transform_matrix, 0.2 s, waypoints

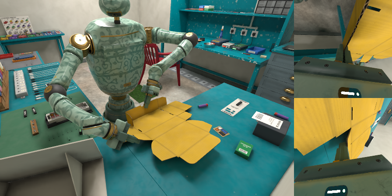R 610 -227 45, 27 73 -63, -27 68 68, 0. L 415 -34 41, 23 -53 -82, 96 1 27, 3. Base. Camera 1037 -489 578, -68 51 -53, 60 80 -1
right matrix: -0.922 -0.272 0.275 0.610 0.016 0.684 0.729 -0.227 -0.386 0.677 -0.627 0.045; gripper: 0.000
left matrix: 0.134 0.964 0.231 0.415 0.848 0.009 -0.530 -0.034 -0.513 0.267 -0.816 0.041; gripper: 0.003
base: 0.000 0.000 0.000

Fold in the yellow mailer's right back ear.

right matrix: -0.941 -0.237 0.242 0.613 0.018 0.679 0.734 -0.223 -0.338 0.695 -0.635 0.046
left matrix: 0.086 0.989 0.119 0.420 0.858 -0.013 -0.514 -0.035 -0.507 0.146 -0.850 0.044; gripper: 0.000
